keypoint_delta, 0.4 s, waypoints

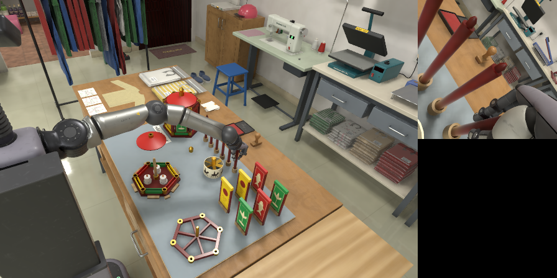R 169 831 897, -2 100 -4, 74 4 67, 9, tips 13 22 105, 20 43 106, 6 44 106, -8 34 55. Base. Camera 931, 3 63 78, 100 -5 0

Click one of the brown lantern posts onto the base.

R501491500505501505492500493t501515497i499495498m499495497r500500497
